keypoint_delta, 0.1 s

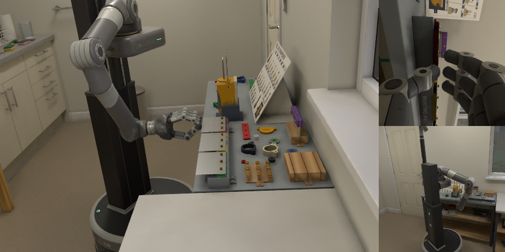R -30 630 1489, 100 -4 -9, -4 -100 0, 3, tips 0 -15 174, 30 11 176, 0 11 177, -30 11 176. Base. Camera 1457, -4 39 92, 100 10 0

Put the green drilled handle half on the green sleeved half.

R500467500500505500500496500t500499501i500502501m500503501r500502501 B500500500
